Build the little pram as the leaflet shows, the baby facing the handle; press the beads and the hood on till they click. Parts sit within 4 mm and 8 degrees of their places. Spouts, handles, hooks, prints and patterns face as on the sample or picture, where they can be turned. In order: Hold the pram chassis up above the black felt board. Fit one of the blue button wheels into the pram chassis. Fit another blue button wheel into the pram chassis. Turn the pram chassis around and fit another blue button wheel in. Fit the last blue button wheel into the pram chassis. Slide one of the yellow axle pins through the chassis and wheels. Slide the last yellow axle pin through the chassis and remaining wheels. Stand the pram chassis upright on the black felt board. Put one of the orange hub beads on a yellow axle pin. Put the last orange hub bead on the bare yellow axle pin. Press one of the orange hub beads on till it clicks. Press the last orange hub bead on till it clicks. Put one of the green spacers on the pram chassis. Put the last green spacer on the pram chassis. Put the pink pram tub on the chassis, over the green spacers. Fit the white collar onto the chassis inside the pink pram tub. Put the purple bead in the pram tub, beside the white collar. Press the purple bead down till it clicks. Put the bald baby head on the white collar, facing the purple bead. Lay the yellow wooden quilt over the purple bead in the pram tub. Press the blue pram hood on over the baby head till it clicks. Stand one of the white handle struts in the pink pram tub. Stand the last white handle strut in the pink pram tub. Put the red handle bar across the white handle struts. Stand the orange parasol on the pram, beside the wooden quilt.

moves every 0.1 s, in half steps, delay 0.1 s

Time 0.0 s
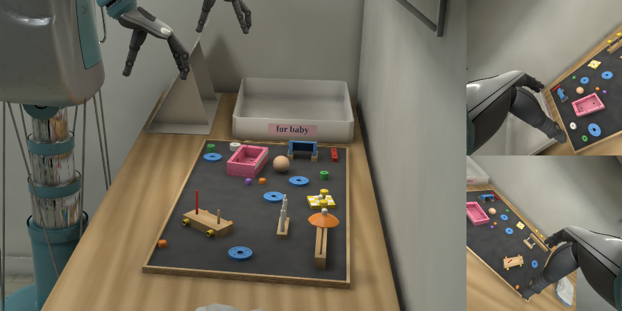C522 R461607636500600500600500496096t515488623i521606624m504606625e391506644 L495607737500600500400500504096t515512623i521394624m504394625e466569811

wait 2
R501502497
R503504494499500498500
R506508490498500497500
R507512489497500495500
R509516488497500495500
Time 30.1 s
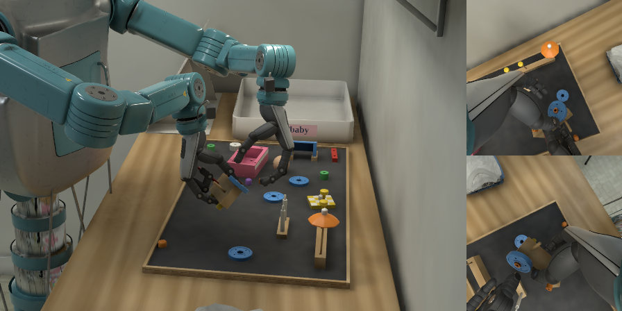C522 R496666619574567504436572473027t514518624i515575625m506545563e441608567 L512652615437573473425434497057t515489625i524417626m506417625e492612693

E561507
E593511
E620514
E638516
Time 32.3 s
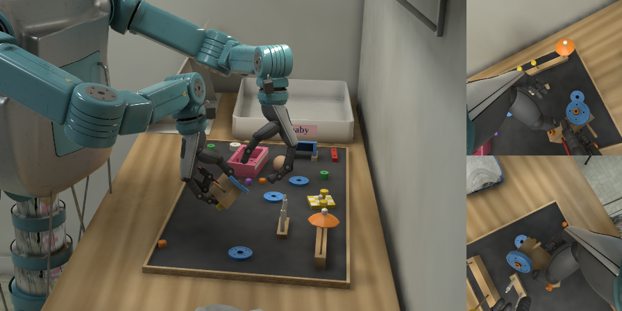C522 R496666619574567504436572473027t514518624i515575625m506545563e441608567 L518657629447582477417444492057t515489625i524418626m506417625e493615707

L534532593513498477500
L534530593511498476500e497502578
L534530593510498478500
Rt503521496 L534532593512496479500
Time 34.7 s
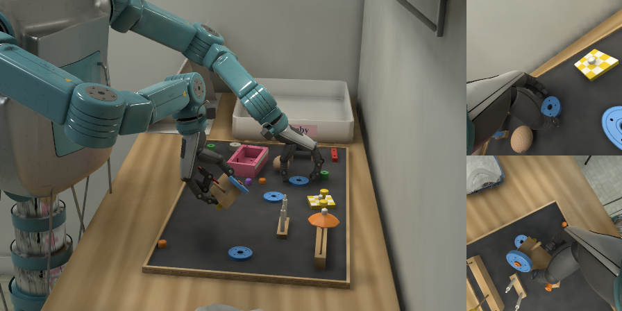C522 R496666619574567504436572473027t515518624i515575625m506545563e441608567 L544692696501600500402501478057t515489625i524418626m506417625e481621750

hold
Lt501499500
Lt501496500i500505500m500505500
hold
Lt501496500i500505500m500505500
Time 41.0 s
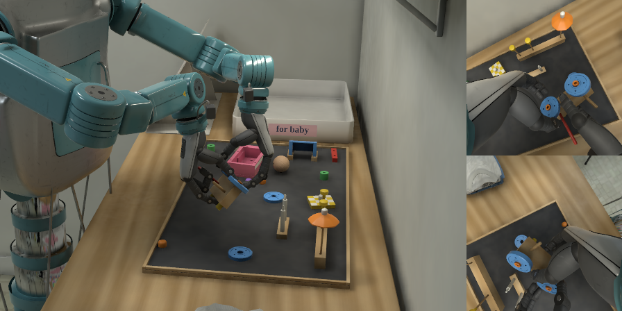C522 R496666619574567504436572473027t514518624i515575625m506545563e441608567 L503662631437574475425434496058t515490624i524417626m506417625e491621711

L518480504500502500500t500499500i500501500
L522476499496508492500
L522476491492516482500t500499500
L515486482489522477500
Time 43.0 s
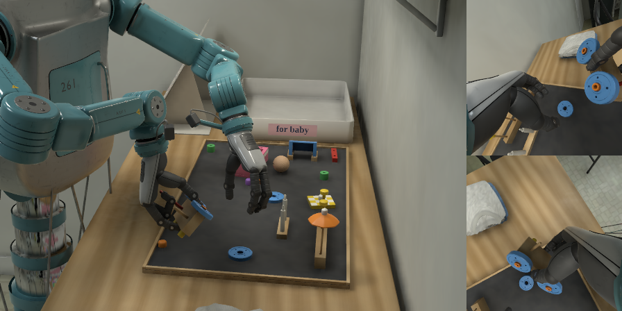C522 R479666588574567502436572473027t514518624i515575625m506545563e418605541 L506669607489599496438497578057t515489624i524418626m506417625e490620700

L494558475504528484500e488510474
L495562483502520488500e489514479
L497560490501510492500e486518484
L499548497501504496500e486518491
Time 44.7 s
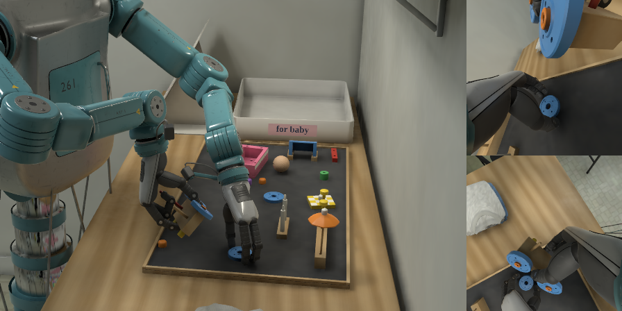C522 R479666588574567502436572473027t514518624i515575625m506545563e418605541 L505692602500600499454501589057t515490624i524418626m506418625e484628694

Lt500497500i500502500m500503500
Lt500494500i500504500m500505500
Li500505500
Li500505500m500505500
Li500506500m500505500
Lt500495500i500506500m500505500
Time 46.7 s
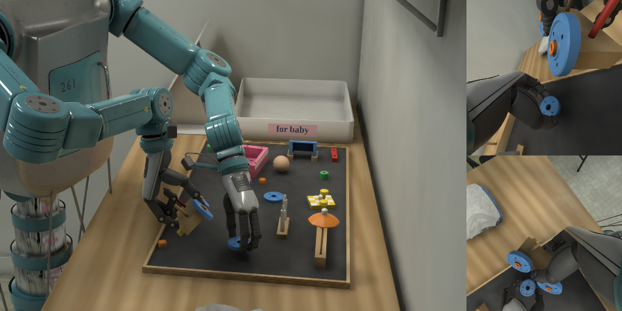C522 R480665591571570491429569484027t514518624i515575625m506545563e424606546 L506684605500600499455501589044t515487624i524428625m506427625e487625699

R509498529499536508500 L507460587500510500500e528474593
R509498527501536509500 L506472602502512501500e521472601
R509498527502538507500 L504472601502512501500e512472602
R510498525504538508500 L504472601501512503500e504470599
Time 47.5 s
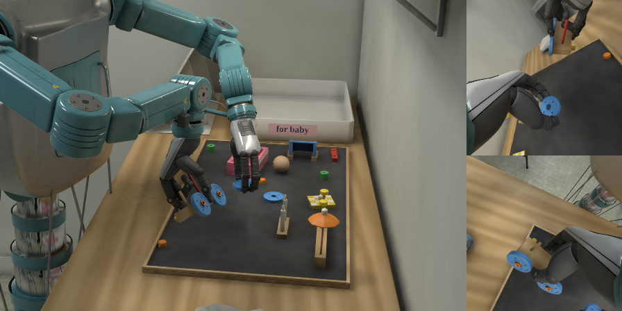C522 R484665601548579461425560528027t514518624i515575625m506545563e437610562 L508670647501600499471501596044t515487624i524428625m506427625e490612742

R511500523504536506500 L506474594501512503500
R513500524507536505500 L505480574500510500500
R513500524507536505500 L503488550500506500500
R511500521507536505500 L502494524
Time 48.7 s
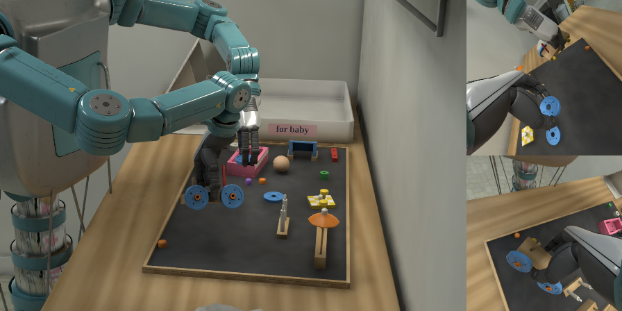C522 R490667614502588453470546584027t514518624i515575625m506545563e443615576 L509665664500600500477500597044t515487624i524428625m506427625e484605756

R510504519509536499500
R510504519510536497500e498504499
R511504517508536496500
R509506516507536498500
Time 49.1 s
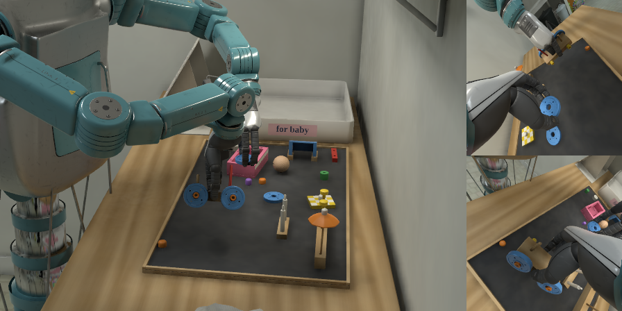C522 R491668619491591459495540591027t514518624i515575625m506545563e442616576 L509665664500600500477500597044t515487624i524428625m506427625e484605756

R509508516507536498500
R509508516508536496500
R509506516508536495500
R509506516506538494500
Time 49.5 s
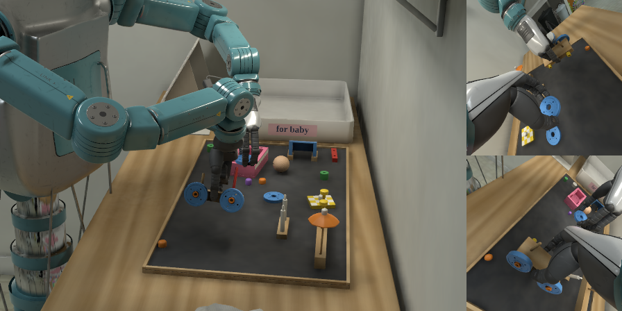C522 R493670623483593468521535591027t514518624i515575625m506545563e441619576 L509665664500600500478500597044t515487624i524428625m506427625e484605756

R509508516506538496500
R508510518506536496500
R507510517506536494500
R505510515505536493500
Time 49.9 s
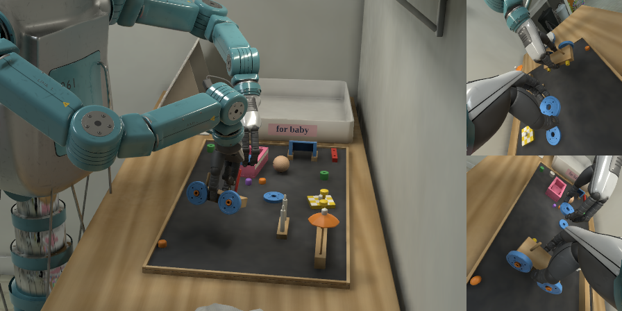C522 R494672626479595476544531585027t514518624i515575625m506545563e439622575 L509665664500600500478500597044t515487624i524428625m506427625e484605756

R505510515505534493500
R505506510503522497500
hold
hold
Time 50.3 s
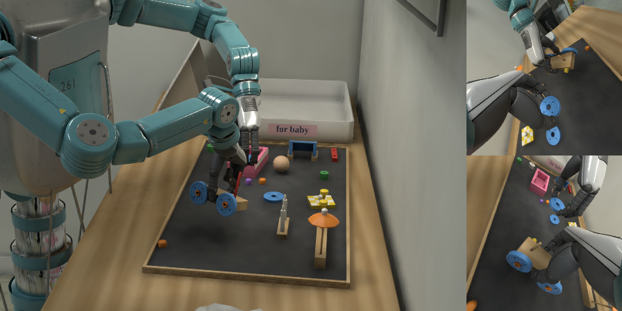C522 R496673629478596483561527575027t514518624i515575625m506545563e436625575 L509665664500600500477500597044t515487624i524428625m506427625e484605756

hold
R502504507501514496500
R504510512503530492500
R503514514503536492500
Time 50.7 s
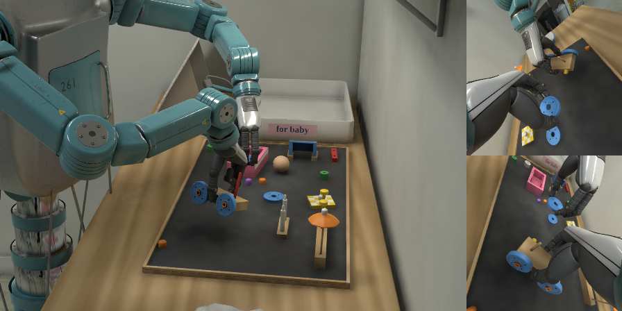C522 R496674630478597486567525570027t514518624i515575625m506545563e436626575 L509665664500600500477500597044t515487624i524428625m506427625e484605756

R503514514503538492500e489516500
R504514512501538492500
R502516507501536492500
R501518504501536492500 L499500497499498502500
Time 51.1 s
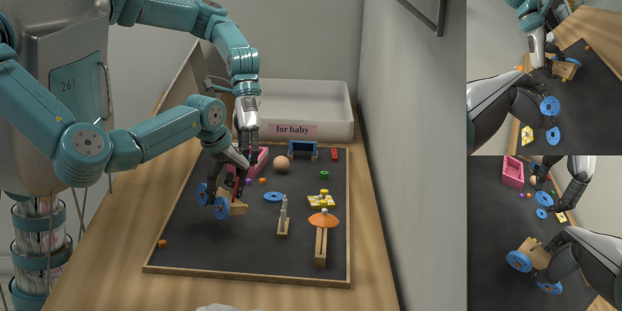C522 R497678633482598493586519546027t514518624i515575625m506545563e432631575 L509665664500600500477500597044t515487624i524428625m506427625e484605756

R500518500501536492500 L500500494500494506500
R498516499500536494500 L502502490500486511500t500490499
R499516497500536494500 L500504487499482515500
R498512499500528494500 L499504485498480516500
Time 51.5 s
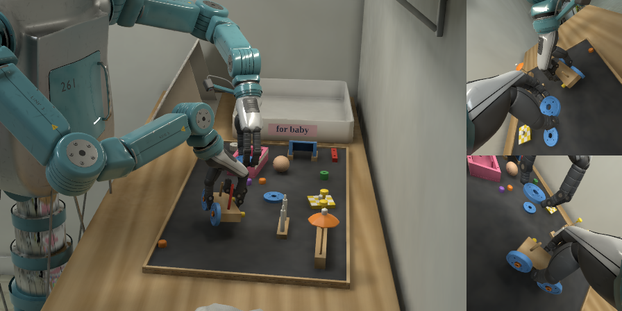C522 R497682633486599498597514521027t514518624i515575625m506545563e429636577 L509666662492600499469499595044t514486624i524428625m506427625e485606754

R498510499499518496500 L500504483500478519500
R500512500 L500504483501476520500
R502514501500502500500 L500504483501478520500
R502522501 L502504484502478518500
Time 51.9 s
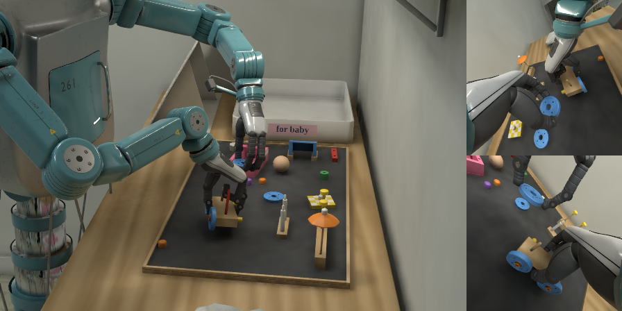C522 R497684633488599499598512513027t514518624i515575625m506545563e427638578 L508666659480598497456493590044t514486624i524428625m506427625e486607751

R500526500 L500504483504478518500
R500524500 L500504483503478520500e512500479
R500518500 L500504483503478520500
R498508499500500494500 L501504485506478519500
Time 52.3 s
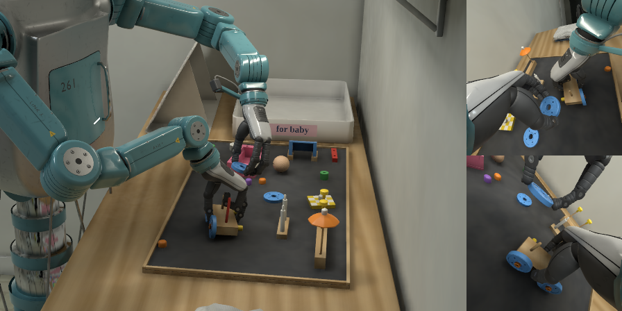C522 R497689633487599499598513513027t514518624i515575625m506545563e426639579 L508667655466594495443484581044t514486624i524428625m506427625e488609747

R494500498502500488500 L500504483508480520500
R490498498504500478500 L500504483508480520500
R486496497503500469500e459518472 L500506483508480520500
R482496496504500465500 L500506483508480520500
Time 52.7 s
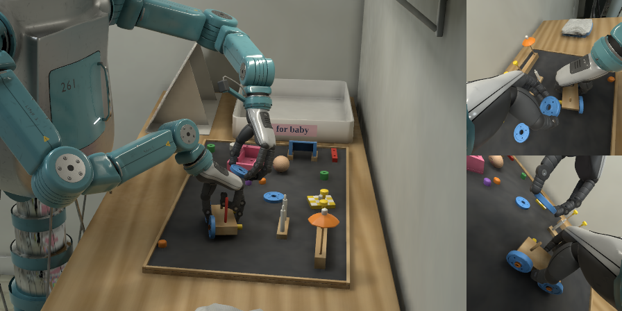C522 R496688633503600501599497513027t514518624i515575625m506545563e421642575 L507668651452587494434469569044t514486624i524428625m506427625e491610740

R482498498504500465500 L500506483510480520500
R482500498504500465500 L498506482510480519500
R480500497505500463500 L496506482510482519500
R480502497505500463500 L494510481511482521500
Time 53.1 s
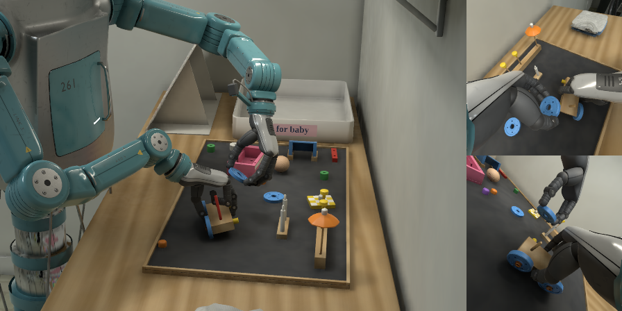C522 R494687633525597504596475513027t514518624i515575625m506545563e412646572 L506669648442581492431456557044t514486624i524428625m506427625e492610735

R480504497505502463500 L492514482511482521500
R480504497507502464500 L485520482512484519500
R479506494504500465500e435522504 L480524484511486517500
R481508495504500465500e438520512 L479524488507492509500
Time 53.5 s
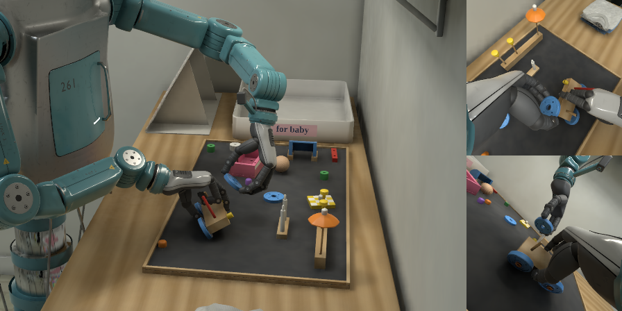C522 R491686632550586508586450511027t513519624i514576625m506545563e398652572 L503672644431572491432441544044t514486624i524428625m506427625e493612728

R482508496503500467500 L479522494503498503500
R484508498503500475500 L482518498
R488508498502500484500 L488512498
R494508498501500492500
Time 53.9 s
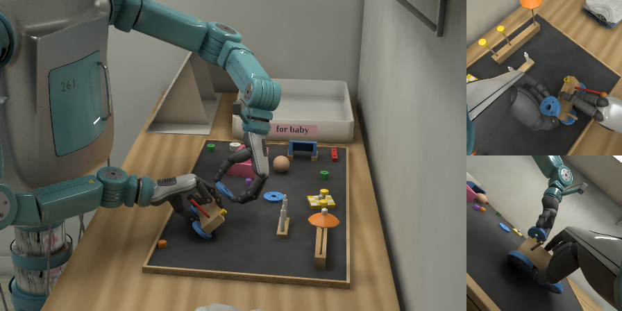C522 R488685632567574510573433510026t514520624i514577625m506545563e387656574 L499677643429570491433438541044t514486624i524428625m506427625e493615726

Rt502518496i503478496
R498506499500500500500
hold
hold
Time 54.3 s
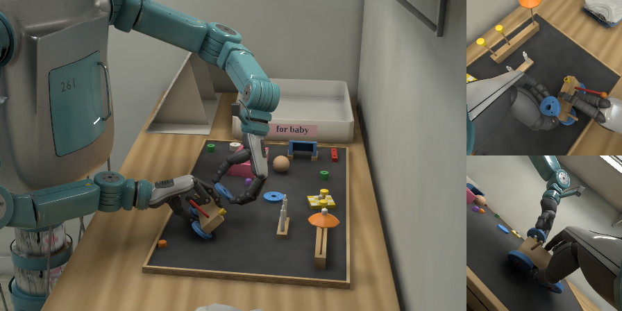C522 R488685632569572510571430509026t514520624i515577625m506545563e385656575 L499677642429570491433438541044t514486624i524428625m506427625e493615726

L498502499499498502500
L496504499499498504500
L494508498501500504500t502490500i500504500m500503500
L491510497501502504500
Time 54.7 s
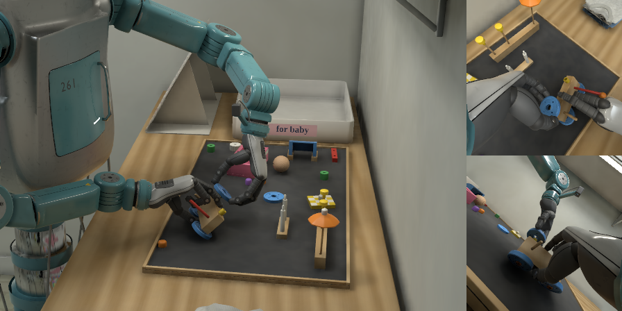C522 R488685632569572510571430509026t514520624i515577625m506545563e385656575 L498678642428569490434437541044t514486624i524427625m506427625e492616725

L489510496
L490510498
L492508499
L496506501t501493499i499504499
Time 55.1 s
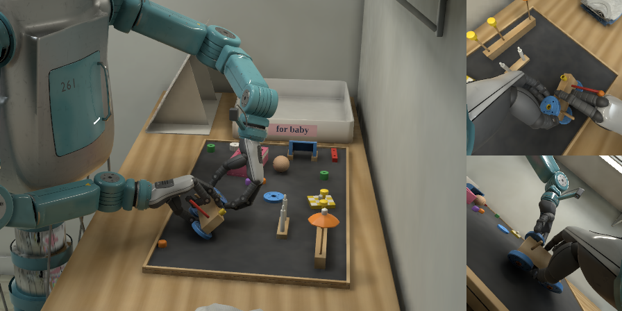C522 R488685632569572510571430509026t514520624i515577625m506545563e385656575 L496680642427568491435436541044t515486625i524427626m506426626e492617725

L498502499t500498500i500501500m500501500
Lt500501500i500499500m500499500
Lt500501500i500499500m500498500
Lt500502500i500498500m500498500
Lt500502500i500497500m500497500
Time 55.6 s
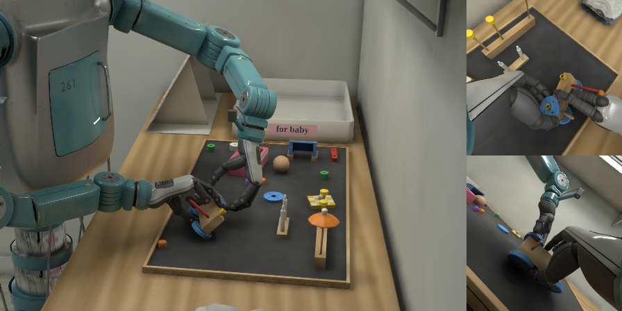C522 R488685632569572510571430509026t514520624i515577625m506545563e385656575 L495680642427568491435436541048t515487625i524426626m506425626e492617725

Lt500505500i500493500m500493500
Lt500503500i500492500
Rt503517496 Lt500500499
hold
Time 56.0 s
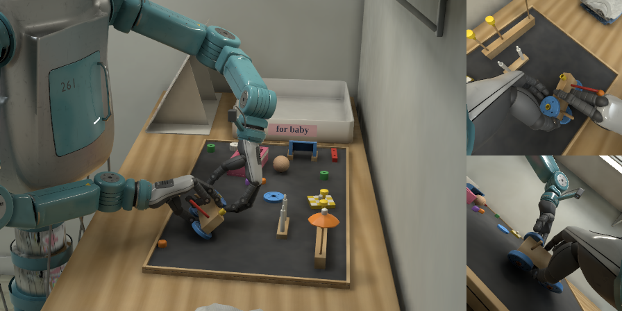C522 R488685632569572510571430509026t514520624i515577625m506545563e385656575 L495680642427568491435436541057t515491625i524419626m506419626e492617725

Lt500499500
Li500500499
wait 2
L510492502t500499500
L521482506501498498500t500500499i500501501
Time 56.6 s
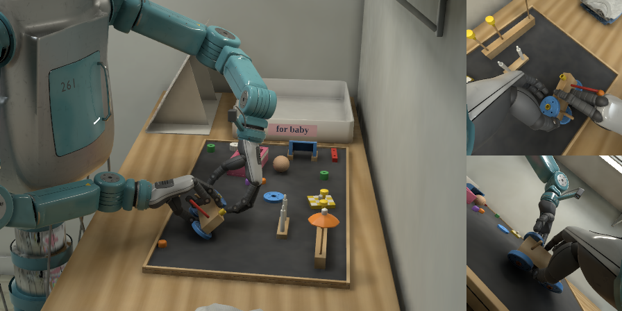C522 R488686632569572510571430510026t514520624i515577625m506545563e385656575 L496679642427568491435436541058t515490625i524417625m506417626e492617725

L537474515503496491500t500499500
L548474526506494483500i500501500
L545486535511492476500e508468524
L536500541513490469500
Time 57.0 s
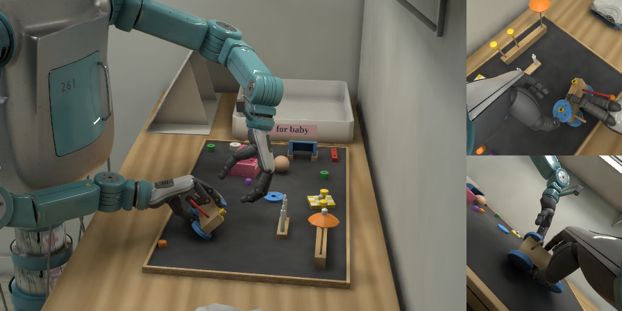C522 R488686632569572510571430510026t514520624i515577625m506545563e385656575 L505675647436576491427442535056t515489625i524418625m506417626e494612728

L532506541512488466500
L531506543512488466500
L531506543512488466500
L531508543512488466500
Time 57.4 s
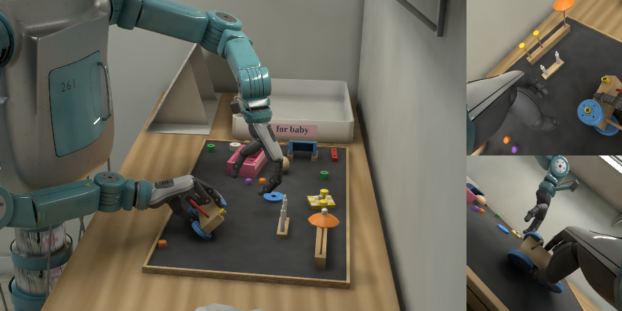C522 R488686632569572510571430510026t514520624i515577625m506545563e385657575 L513677656458591494411460524056t515489625i524418625m506417626e493609735

L531508543510486467500
L529510542510486467500
L530510541508486467500
L530512541508486467500
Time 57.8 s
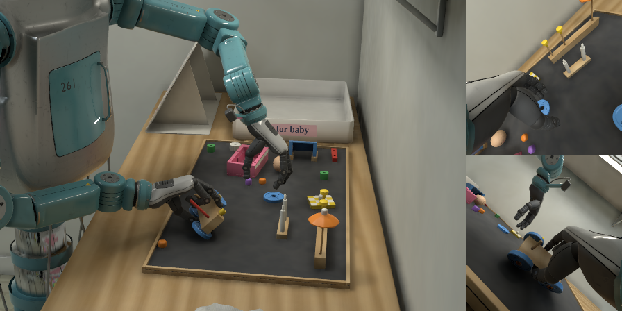C522 R488686632569572510571430510026t514520624i515578625m506545563e385657575 L521679665482598497402483512056t515489625i524418625m506417626e491609740

L528524540507486469500
L523534532503490474500
L513534517502494484500e494514500
L506526506
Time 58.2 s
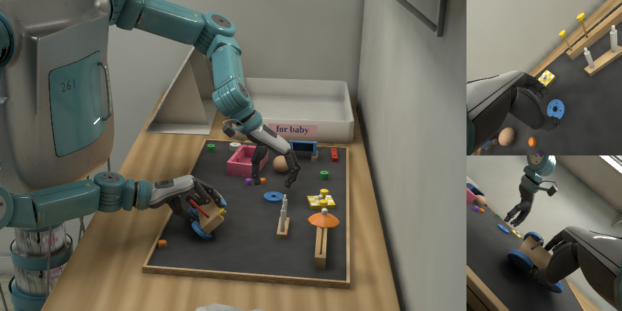C522 R488686632569572510571430510026t514520624i515577625m506545563e385657575 L526684672500600499400500504056t515489625i524418625m506417626e489612742

L502514501
hold
hold
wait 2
L501514498
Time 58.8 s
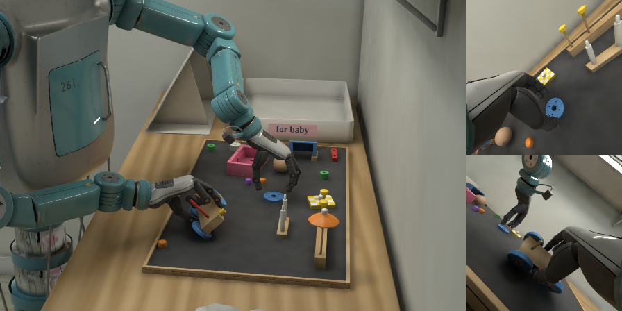C522 R488686632569572510571430510026t514520624i515577625m506545563e385656575 L526687672501600500400501504056t515489625i524418625m506417626e489613742

L501526496502500501500
L501528498
L500524500
L500514500
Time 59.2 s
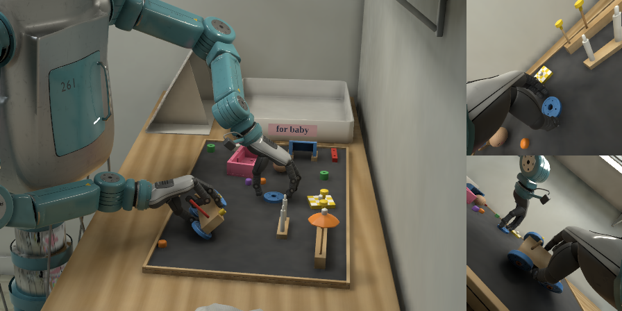C522 R488686632569572510571430510026t514520624i515577625m506545563e385656575 L527691672501600501400501504056t515489625i524418625m506417626e488616740

L500506500
Lt500495500i500505500m500506500
hold
Li500505500
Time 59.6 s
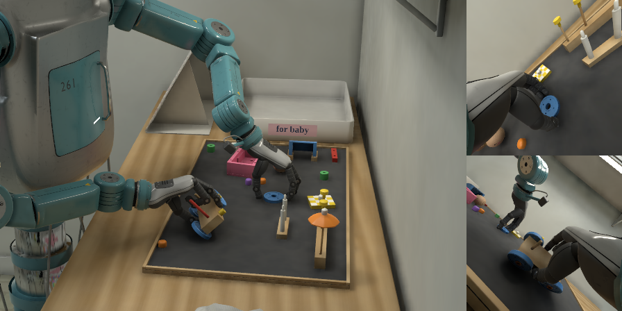C522 R488686632569572510571430510026t514520624i515577625m506545563e385656575 L527692672501600500400501504053t515489625i524422625m506420626e488616740

Li500505500m500506500
Li500505500m500506500
Lt501500500i500505500m500506500
Li500505500m500506499
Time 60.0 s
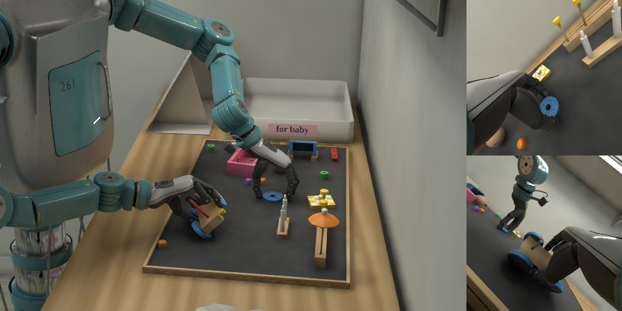C522 R488686632569572510571430510026t514520624i515577625m506545563e385656575 L527692672501600500400501504048t515488625i524426625m506425626e488616740

Li500505500m500506499
Li499500500m500503500
Lt501495500i499501500m500501500
Lt501490499i499503499m500503499
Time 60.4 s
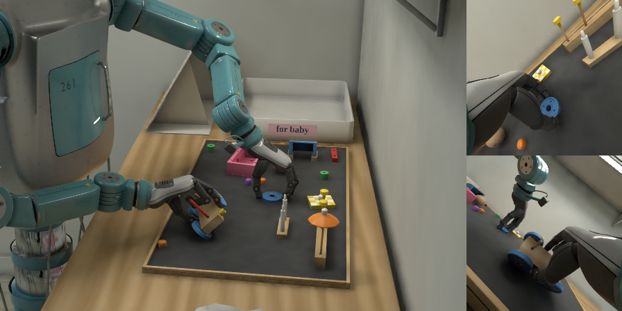C522 R488686632569572510571430510026t514520624i515577625m506545563e385656575 L527692672501600500400501504046t515489624i524429626m506428626e488616740

hold
Lt501490499i500505499m500505498
hold
Lm500505499
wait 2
L500490500
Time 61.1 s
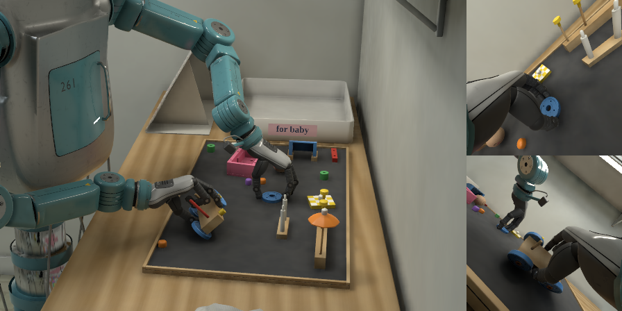C522 R488686632569572510571430510026t514520624i515577625m506545563e385656575 L527692672501600500400501504044t515488624i524430625m507429625e488616740

L500476500
L499450496499500502500
L496434488500500506500e514466503
L490432469498496516500
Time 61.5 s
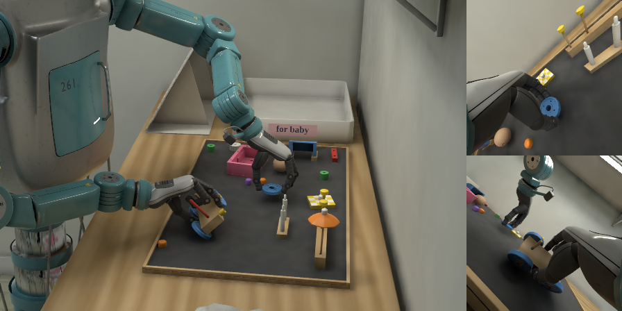C522 R488686632569572510571430510026t514520624i515577625m506545563e385656575 L526683671499600500400499504044t515488624i524430625m507429625e490612741

L487442448497494526500
L483460434497494533500
L479478429497492537500
L478490426497492537500
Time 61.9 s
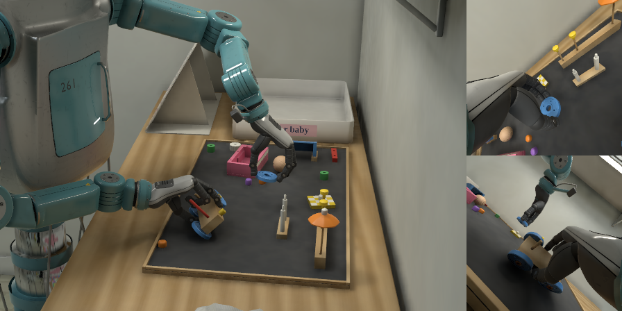C522 R488686632569572510571430510026t514520624i515577625m506545563e385657575 L522674660480598498402480499044t515488624i524430625m507429625e493609734

L478492426497492537500e513498424
L480494427497492537500
L480494427497492537500
L477496428499494538500
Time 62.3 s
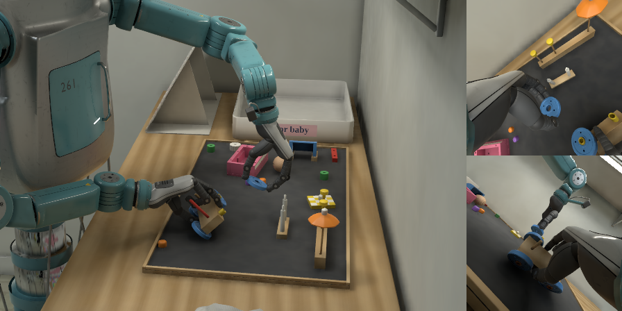C522 R488686632569572510571430509026t515520624i515577625m506545563e385657575 L516672642450586493414450494044t515488624i524430625m507429625e496609713

Rt502516497 L475496427500494536500
L469502432499494533500
L464512440500494530500
L464524459500496519500
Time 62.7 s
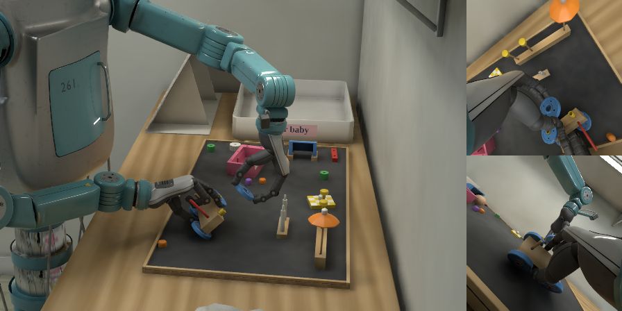C522 R488685632569572510571430509026t514520624i515577625m506545563e385657575 L508672627430571490430429491044t515488624i524430625m507429625e492611695

L465528479
L473524492499500502500
L482516496
L492508497
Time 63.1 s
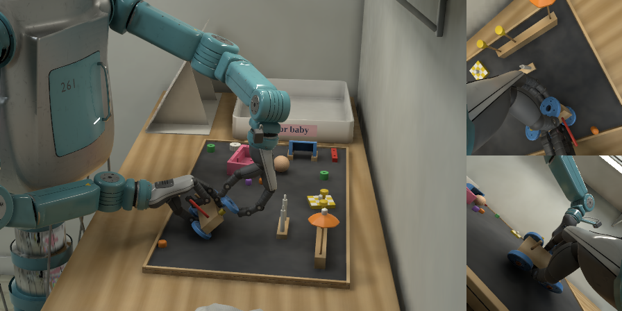C522 R488685632569572510571430509026t514520624i515577625m506545563e385657575 L502676624427568490433427491044t515488624i524430625m507429625e491614693

hold
Lt500490500
hold
hold
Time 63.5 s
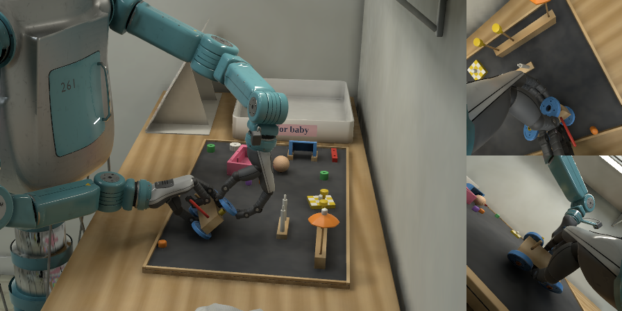C522 R488685632569572510571430509026t514520624i515577625m506545563e385657575 L502677624427568490433427491044t515488624i524430625m507429625e490615693

L500502500502500501500
L497506501
L494510500
L492512499501500498500
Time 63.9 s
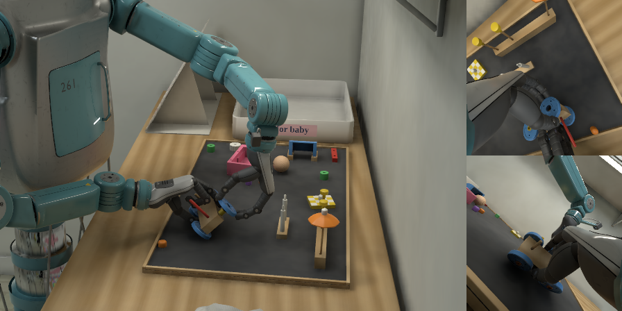C522 R488685632569572510571430509026t515520624i515577625m506545563e385657575 L501678624427568491433427490044t515488625i524430625m507429626e490615692

L490512498
L490510498
L489510500
L494506500t500492499i500503499m500503499
